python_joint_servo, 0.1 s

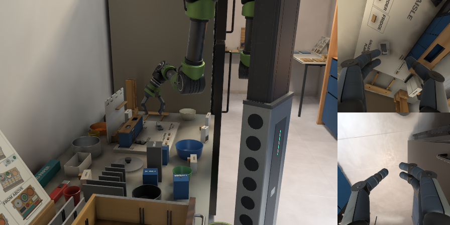R joints 67 2 98 -40 -93 -101, 172 -619 150, 0 0 -100, 88 48 0, 23, tips 0 -21 146, 12 20 147, -12 20 147. L joints -32 8 87 -39 -90 -97, 488 43 130, 0 -1 -100, 61 79 -1, 56, tips 0 37 146, 12 -37 147, -12 -36 147. Torso joints 838. Base. Camera -543 1169 640, 60 -73 -32, -77 -63 0
right.servo_j([1.171, 0.031, 1.702, -0.697, -1.629, -1.754])
right.gripper.move(0.023)
right.move_thumb(0.000, -0.021, 0.146)
right.move_index(0.012, 0.020, 0.147)
right.move_middle(-0.012, 0.020, 0.147)
left.servo_j([-0.566, 0.132, 1.523, -0.688, -1.576, -1.690])
left.gripper.move(0.056)
left.move_thumb(0.000, 0.037, 0.146)
left.move_index(0.012, -0.037, 0.147)
left.move_middle(-0.012, -0.036, 0.147)
torso.move(0.838)
base.move(0.000, 0.000, 0.000)

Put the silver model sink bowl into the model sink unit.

right.gripper.move(0.024)
left.servo_j([-0.607, 0.166, 1.468, -0.685, -1.627, -1.599])
left.gripper.move(0.055)
left.move_thumb(0.000, 0.036, 0.146)
left.move_index(0.012, -0.036, 0.147)
left.move_middle(-0.012, -0.035, 0.147)
